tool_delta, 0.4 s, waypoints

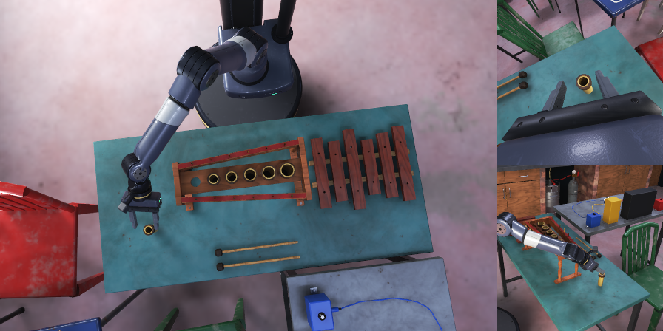R -332 1180 -65, -3 63 -78, -100 0 4, 59. Base. Camera 1306, 0 99 11, 100 0 0

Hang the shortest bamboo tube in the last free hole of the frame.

R493501529
